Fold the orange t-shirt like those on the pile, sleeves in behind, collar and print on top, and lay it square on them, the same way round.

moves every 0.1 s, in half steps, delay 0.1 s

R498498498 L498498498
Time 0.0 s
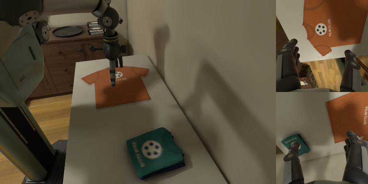C540 R471600403499600500500500600126t500425645i523574647m500574647r477574647e435514336 L453600496500600500500500400126t500576645i523426647m500426647r477426647e379506508

R498498496 L498498496
R499498492 L499498492 B500502501
R497500486 L501498488 B500503502
R497500484500502500500 L503498484500502500500 B499505503
R500498480 L506498480 B499506504
R500498474500502500500 L506498476500502500500 B499508505
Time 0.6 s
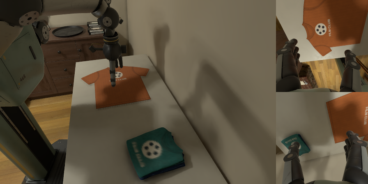C540 R471600402499600500500500600126t500425645i523574647m500574647r477574647e435514336 L454600496500600500500500400126t500576645i523426647m500426647r477426647e380505508

R501498470500502500500 L507498470500502500500 B499509506
R501498466500504500500 L509498467500504498500 B499510507
R501498462 L511498465 B499511508
R502498458500502500500 L511498463500502500500 B498513508
R502500458500504500500 L514498459500504500500 B498514508
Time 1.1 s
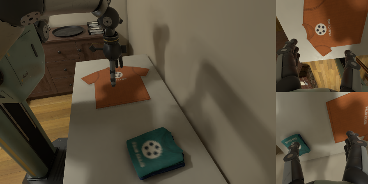C540 R471600402499600500501500600126t500425645i523574647m500574647r477574647e436514336 L453600496501600500500500400126t500576645i523426647m500426647r477426647e381504512

R500500454 L514498455500504500500 B498514509
R500498450500504500500e493498461 L514498455500504500500 B498515510
R502498448500504500500e491496463 L516498453500504500500 B498515511
R502498450500504500500 L514496451498504500500 B498516510
R502498448500504500500 L516498449500504500500 B498516511
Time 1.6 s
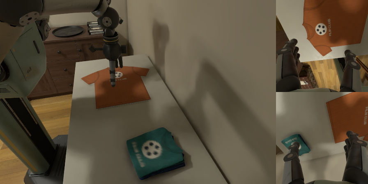C540 R471600402499600500500500600126t500425645i523574647m500574647r477574647e436514336 L454600496500600500500500400126t500576645i523426647m500426647r477426647e382502516

R500498448500504500500 L516498451500504498500 B498516511
R502500448500506500500 L516498451500504498500 B498516511
R502500448 L514498451500504500500e535506491 B498516510
R502498448500504500500 L514498451498504500500e540516499 B498516510
R502498452500504500500 L516498455498504500500e538518499 B498516510
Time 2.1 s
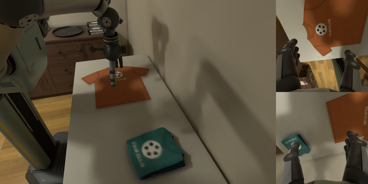C540 R471600402499600500501500600126t500425645i523574647m500574647r477574647e435515337 L453599496500600501500501400126t500576645i523426647m500426647r477426647e384501522

R502498454498504500500 L516498457500504500500e538516497 B498515510
R500500456498504500500 L514498459500504500500e538518497 B498513509
R500500458 L511498461500504500500e538518499 B499513508
R501498460500502500500 L511498463e536520501 B499512507
R503498466500504500500 L511498469500502498500e534518499 B499510507
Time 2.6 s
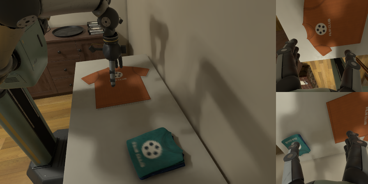C540 R470600402499600500500500600126t500425645i523574647m500574647r477574647e433516338 L453599496500600500500500400126t500576645i523426647m500426647r477426647e388506531

R501500470 L509500471500504500500e530518499 B498509507
R498498474500502500500 L506498474e528518498 B499508505
R498498480 L504498480e524518500 B499507504
R499498484 L505498484500502498500e520514500 B499506504
R499500488500502500500 L503500488e516510499 B500504503
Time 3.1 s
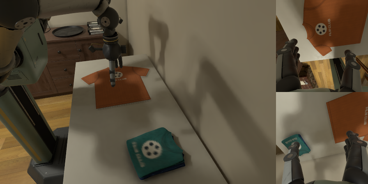C540 R470600402499600500500500600126t500425645i523574647m500574647r477574647e432517339 L453599496500600500500500400126t500576645i523426647m500426647r477426647e391510537

R499498492 L499498492e512506499
hold
hold
hold
hold
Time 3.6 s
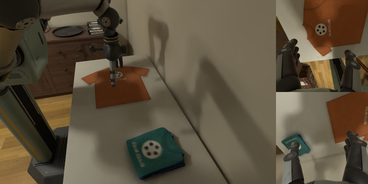C540 R471600402499600500501500600126t500425645i523574647m500574647r477574647e432517339 L454600496501600500500500400126t500576645i523426647m500426647r477426647e392512539

hold
hold
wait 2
L498498502
L499496510500496498500
L502494520500494496500
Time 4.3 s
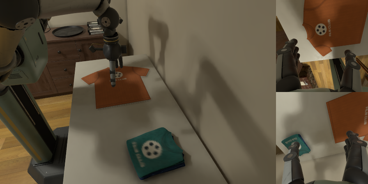C540 R471600402499600500501500600126t500425645i523574647m500574647r477574647e432517339 L453600496501600500500500400126t500576645i523426647m500426647r477426647e392512539

L503490530498492496500
L505488539499488494500e477498516
L504488547499486492500e470496518
L503486554497484490500e466500523
L503486562497482490500e461506529
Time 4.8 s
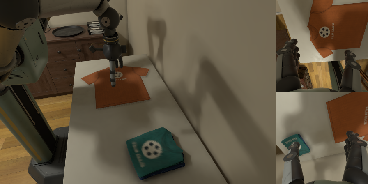C540 R471600402499600500501500600126t500425645i523574647m500574647r477574647e432517339 L455597505506600499509499400126t500576645i523426647m500426647r477426647e386512543

L500488570497478490500e457508529
L498488576495476488500e451510532
L495490580493476487500e445514535
L493494584491474487500e445522537
L489500585489472487500e440530539
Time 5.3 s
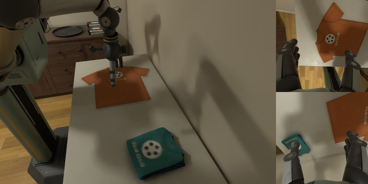C540 R471600402499600500501500600126t500425645i523574647m500574647r477574647e432517339 L455594525517599496529492405126t500576645i523426647m500426647r477426647e372514552

L485506583489472487500e438534539
L481514581487472487500e440542539
L479524577485472487500e440552539
L478534568483472487500e443562537
L481544557481474488500e449570536
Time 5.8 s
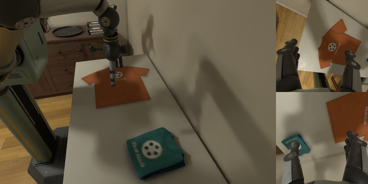C540 R471600402499600500501500600126t500425645i523574647m500574647r477574647e432517339 L451598548531595490551475418126t500576645i523426647m500426647r477426647e354526564

L486554543479476490500e457578534
L492562527475476490500e465584529
L493566513472476494500e474584524
L494562503472476500500e484580519
L495560494472474504500e493572513
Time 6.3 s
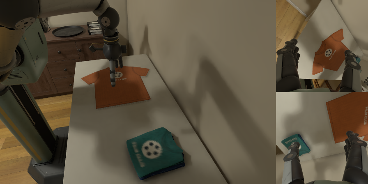C540 R471600402499600500501500600126t500425645i523574647m500574647r477574647e432517339 L448614559543588478565453440126t500576645i523426647m500426647r477426647e342548572

L495556486469474507500e501566508
L498552478469474511500e509562507
L503554466469476515500e520566506
L510552457471480516500e528568504
L515548447471484516500e536564503
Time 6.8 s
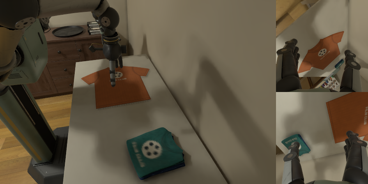C540 R471600402499600500501500600126t500425645i523574647m500574647r477574647e432517339 L449630554543582463580446474126t500576645i523426647m500426647r477426647e343566575

L519542439472488518500e546552500
L522538432476490518500e550548496
L526534426478492520500e559542493
L525532424482494523500e567532492
L524524426486496521500e567524490
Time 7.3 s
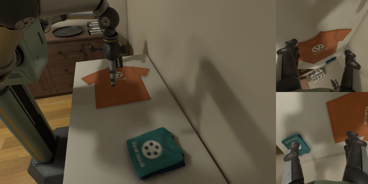C540 R471600402499600500501500600126t500425645i523574647m500574647r477574647e432517339 L455642537535578447590457496126t500576645i523426647m500426647r477426647e355580574

L522520428490496521500e569516488
L522516430492498521500e572508484
L522512436498500522500e574498480
L519508441502500522500e574490478
L516504449506498521500e570478480
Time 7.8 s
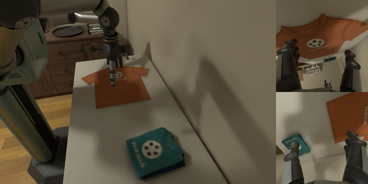C540 R471600402499600500501500600126t500425645i523574647m500574647r477574647e432516339 L461648518520578441597477502126t500576645i523426647m500426647r477426647e373583571

L514502459508498519500e566470479
L515498469513498517500e564468475
L514496477515496515500e558466475
L513496487517494515500e556456475
L512492495519494514500e551454472
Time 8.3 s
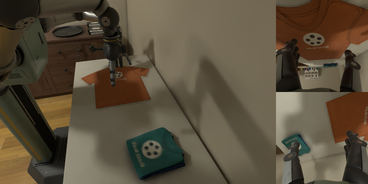C540 R471600402499600500501500600126t500425645i523574647m500574647r477574647e432516339 L466649509506585448600494503126t500576645i523426647m500426647r477426647e390575566

L512488501521494512500e546454474
L511488509521492510500e541452469
L513484515521492508500e537452471
L513482517522494506500e533450471
L512484519524494504500e529450470
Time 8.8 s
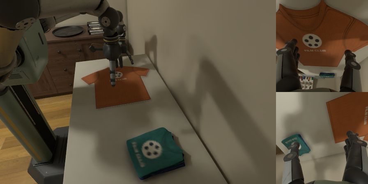C540 R471600402499600500501500600126t500425645i523574647m500574647r477574647e431517339 L470647511499594465599504510126t500576645i523426647m500426647r477426647e401562559

L512482521524494502500e527452468
L512480523522494502500e522460472
L510480523520494500500e520464472
L510480523518494500500e516464473
L508480523516494499500e514468475
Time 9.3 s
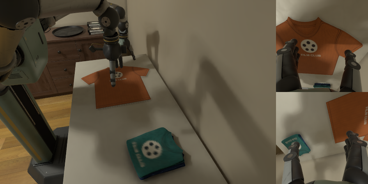C540 R471600402499600500501500600126t500425645i523574647m500574647r477574647e432517339 L474642518499599485598504517126t500576645i523426647m500426647r477426647e407549552

L508482521516496499500e512472477
L506484519514496499500e512476479
L505486514510496499500e507482485
L503488510508498499500e505488488
L499492506e505492490
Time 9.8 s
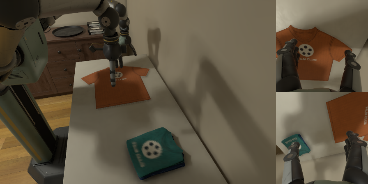C540 R471600402499600500501500600126t500425645i523574647m500574647r477574647e432517339 L476638524500600498598501522126t500576645i523426647m500426647r477426647e409542547

hold
hold
hold
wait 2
L496496498
hold
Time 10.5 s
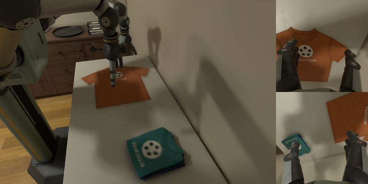C540 R471600402499600500501500600126t500425645i523574647m500574647r477574647e431517339 L476637524500600500598500522126t500576645i523426647m500426647r477426647e409541546

hold
hold
R502504504500492500500t500503500i500497500m500497500r500497500
R505510506500484500500t500507500i500493500m500493500r500493500e502492518
R509512509500482500500t500509500i500491500m500491500r500491500e500486522
R509512511500480498500t500510500i500490500m500490500r500490500e504492522
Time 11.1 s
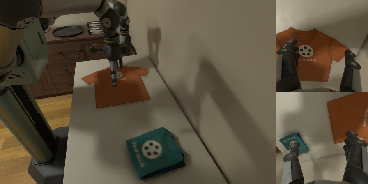C540 R472601403499600500495500600124t500428645i523570647m500570647r477570647e432516341 L476637524500600500598501522126t500576645i523426647m500426647r477426647e409540546

R509514513500476498500t500509500i500490500m500490500r500490500e510500521
R511516513500474500500t500508499i500489499m500489499r500489499e514504521
R513518513500472500500t500506499i500489499m500489499r500489499
R513520515502470500500t500506500i500489500m500489500r500489500
R513520517502470500500t500507500i500490500m500490500r500490500e520518520
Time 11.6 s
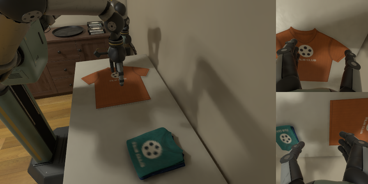C540 R475606407499600499472500596095t500441645i523553646m500553646r477553646e434515346 L476637524500600500598500522126t500576645i523426647m500426647r477426647e409540546

R515522517500468498500t500508499i500489500m500489500r500489500
R517522517500466498500t500509499i500489500m500489500r500489500
R515522517500466500500t500510500i500489500m500489500r500489500
R517522517500466500500t500510500i500495500m500495500r500495500
R517524517500464498500t500510500i500496500m500496500r500496500
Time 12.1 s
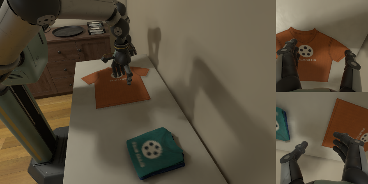C540 R480612412499600500444500583069t500451645i523537646m500537646r477537646e438518352 L476637524500600500598500522126t500576645i523426647m500426647r477426647e409540546

R517524517500464498500t500510500
R516524519500464500500t500502500
R516524519502464500500t500510499i500493499m500493499r500493499
R517524517502464498500t500502500i500499500m500499500r500499500e522526524
R517524517500464498500t500502500i500499500m500499500r500499500e524532520
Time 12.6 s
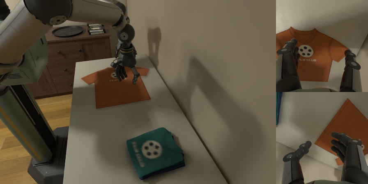C540 R485619417499600500419499559053t500461645i523533646m500533646r477533646e442521360 L476637524500600500598500522126t500576645i523426647m500426647r477426647e409540546

R517524517500466500500t500501500i500502500m500502500r500502500
R517524517500466500500i500502500m500502500r500502500
R517522517500466498500
R515522517500466498500e514522525
R515520515500468500500e516528523
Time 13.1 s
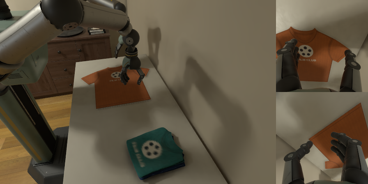C540 R490626423499600500404500528050t500465645i523533646m500533646r477533646e446527366 L476637524500600500598501522126t500576645i523426647m500426647r477426647e409540546

R515522515500468500500
R515520515502470498500
R511518513500472498500e510522521
R511516511500474500500e512528519
R509516511500476500500e510524521
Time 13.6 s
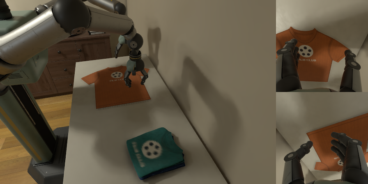C540 R494632427500600500400500499050t500465645i523533646m500533646r477533646e449532372 L476637524500600500598500522126t500576645i523426647m500426647r477426647e409540546

R509514511500478500500
R509512509500480500500
R507510509500482498500
Re505514506
hold
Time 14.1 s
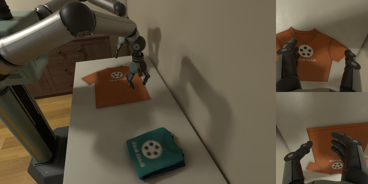C540 R497636431500600499402500478050t500465645i523533646m500533646r477533646e450536377 L476637524500600500598501522126t500576645i523426647m500426647r477426647e409541546

R498500498502500500500
R498500498
Lt500498500i500502500m500502500r500502500
R498502498 L498502498t500495500i500505500m500505500r500505500
R496506498 L498508498t500492500i500508500m500508500r500508500
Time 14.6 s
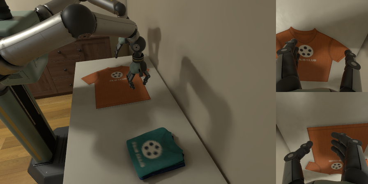C540 R498637431500600500403500477050t500465645i523533646m500533646r477533646e451537376 L476637524500600500598501522126t500575645i523427647m500427647r477427647e409541546

R496510498 L498510498t500490500i500510500m500510500r500510500
R498512498 L498510498t500490500i500510500m500510500r500510500
R498514498 L498512498t500492500i500510500m500510500r500510500
R496514500500500500500 L496514498t500493500i500511500m500511500r500511500
R496516500 L496514498t500494500i500511500m500511500r500511500
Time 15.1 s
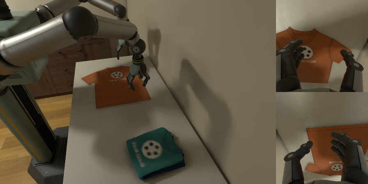C540 R497640431500600500403500478050t500465645i523533646m500533646r477533646e452539376 L476640524500600500598501522104t500562645i523441647m500441647r477441647e409542546

R498516498 L498516498t500493500i500511500m500511500r500511500
R498518498500500502500 L498516496500498500500t500493500i500511500m500511500r500511500
R496518498 L498518496t500492499i500511500m500511500r500511500
R496518500 L498518496t500491499i500512500m500512500r500512500
R496518500 L498518498t500490500i500505500m500505500r500505500
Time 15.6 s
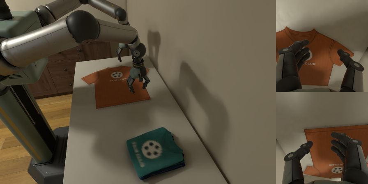C540 R497645431499600500403499478050t500465645i523533646m500533646r477533646e453542377 L476645524499600500597501523078t500553646i523458647m500458647r477458647e410545547

R496520498 L498518498t500490500i500505500m500505500r500505500
R496520498 L496518498t500490500i500503500m500503500r500503500
R496520498e508526503 L496518496500500502500t500490500
R498518500e508528501 L498518496t500497499i500503499m500503499r500503499
R498518498500500500500e506522504 L498518496t500489498i500508499m500508499r500508499
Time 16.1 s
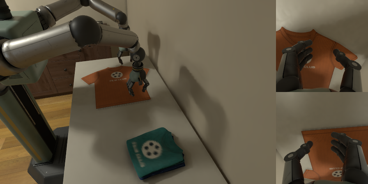C540 R496651432499600500403499478050t500465645i523533646m500533646r477533646e454546377 L476651524499600499597501523057t500540645i523466647m500466647r477466647e412548546

R496518498e505520510 L496518498t500498500i500501500m500501500r500501500
R496518500 L496518498t500496500i500501500m500501500r500501500e508524499
R496516500500500500500 L498516498t500501500i500497500m500497500r500497500e508530501
R496516498 L498516498
R498514498 L500512498t500501500
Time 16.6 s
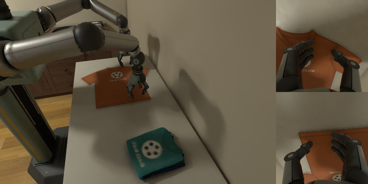C540 R496656432498600500403498478050t500465645i523533646m500533646r477533646e455551378 L476656523498600500597502523048t500534645i523469646m500469646r477469646e413553547

R498514498 L498512498
R496512498 L498510496
R496510498 L498510498
R498508500 L498508498
R498504500 L496504498
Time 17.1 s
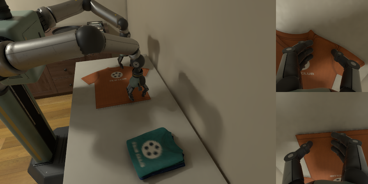C540 R496660432498600500403498477050t500465645i523533646m500533646r477533646e456553378 L476660523498600499597502523050t500535644i523467646m500467646r477467646e414555546

R498500498
hold
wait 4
R496496498
hold
hold
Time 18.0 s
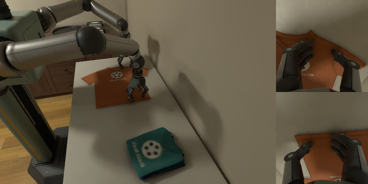C540 R496661432498600500403498477050t500465645i523533646m500533646r477533646e456553378 L476661523498600499597502523050t500535644i523467646m500467646r477467646e414556547

R498498498500500502500
hold
R498500498 L498500498
R498502498 L498502498
R498504496 L498504498
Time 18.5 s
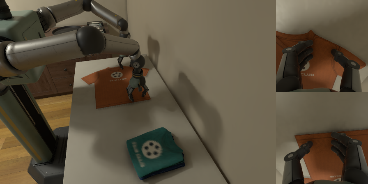C540 R496661432497600499403497478050t500465645i523533646m500533646r477533646e456553379 L476661523498600499597502523050t500535644i523467646m500467646r477467646e414556546

R498504496 L498504500
R498506498 L498506500
R498506498 L498506498
R498504498 L498506498
R498504496 L498506498
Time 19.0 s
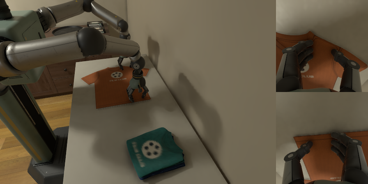C540 R496662431498600499403497478050t500465645i523533646m500533646r477533646e456555379 L476663523498600500597502523050t500535644i523467646m500467646r477467646e414557546

Lt500500501
R498504498 L498506498500500502500
Li500500501m500499501
Rt500500501i500500501 Lr500500501
Li500500501
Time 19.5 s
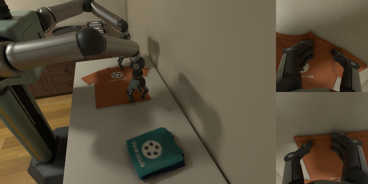C540 R496662431498600500403498477050t500465645i523533647m500533646r477533646e456555379 L476663523498600500597502523050t500534645i523467647m500467647r477467647e415557546

Rr500500501
Rt500503500i500497500m500497500r500497500 Lt500497500i500504500m500504500r500503500
Rt500505500i500495500m500496500r500495500 L498504498t500495500i500506500m500505500r500506500
Ri500495500r500495500 Lm500506500
Rt500505500i500495500m500496500r500495500 Lt500495500i500506500m500506500r500506500
R496502498t500505500i500495500m500496500r500495500 Lt500495500i500506500m500506500r500506500
Rt500505500i500495500m500496500r500495500 Lt500495500i500506500m500506500r500506500
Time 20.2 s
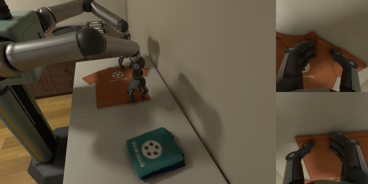C540 R496662431498600500403498478042t500469645i523529647m500529646r477528647e456555379 L476663523498600500597502523040t500531645i523473647m500473647r477473647e415557546

Rt500505500i500495500m500496500r500495500 Lt500495500i500506500m500506500r500506500
Rt500505500i500495500m500496500r500495500 Lt500495500i500506500m500506500r500506500
Rt500505500i500495500m500496500r500495500 Lt500495500i500506500m500506500r500506500
Rt500505500i500495500m500496500r500495500 Lt500495500i500506500m500506500r500506500
Rt500505500i500495500m500496500r500495500 Lt500495500i500506500m500506500r500506500
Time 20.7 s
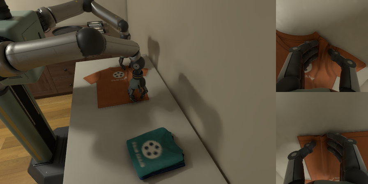C540 R496662431498600500403498478030t500475645i523522647m500523646r477521647e456555379 L476663523498600499597502523026t500525645i523481647m500481647r477481647e415557546

Rt500505500i500495500m500496501r500495500 Lt500495500i500506500m500506500r500506500
R498504498t500505500i500495500m500496501r500495500 Lt500495500i500506500m500506500r500506500
Rt500505500i500495500m500496500r500495500 Lt500495500i500506500m500506500r500506500
Rt500505500i500495500m500494500r500495500 Lt500495500i500506500m500506500r500506500
Rt500505500i500495500m500494500r500495500 Lt500495500i500506500m500506500r500506500
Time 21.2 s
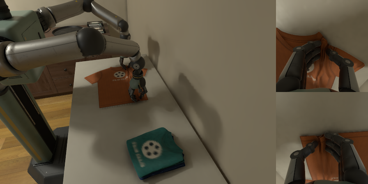C540 R496662431498600500403498478018t500481645i523515647m500517647r477514647e456555379 L476662523498600499597502523012t500519645i523490647m500489647r477489647e415557546

Rt500505500i500495500m500495500r500495500 Lt500495500i500506499m500506499r500506499
Rt500505500i500495500m500494500r500494500 Lt500495500i500506499m500506499r500507499
Rt500505500i500495500m500494500r500494500 Lt500495500i500506500m500506500
Rt500505500i500494500m500494500r500494500 Lt500499499m500506499r500506499
Rt500505500i500494500m500493499r500494500 Lt500493498i500503499m500505498r500504499
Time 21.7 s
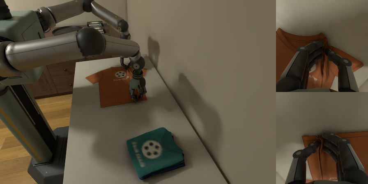C540 R496662431498600500403498478006t500487645i523509647m500511648r477507647e456555379 L476662523498600499597502523004t500516646i523497647m500494648r477495647e415557546

Rt500506500i500494500m500492499r500493500 Lt500482492i500508496m500510495r500509496
Rt500501499i500494499m500497498r500494499 Lt500473486i500512493m500515492r500513493
Rt500508497i500496498m500493497r500495497 Lt500471485i500513493m500517492r500514493
Rt500518492i500491496m500487495r500490495 Lt500472485r500513493
Rt500527485i500487493m500482492r500486492 Li500509495m500517492
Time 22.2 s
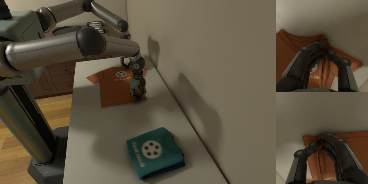C540 R496662431498600500403498477003t500488645i523502646m500509648r477502647e456555379 L476662523498600499597502523002t500513645i523503644m500494647r477500646e415557546

Rt500528484i500488494m500481492r500486493
Rm500480491
Rr500491495
hold
hold
R496498498 L496500500
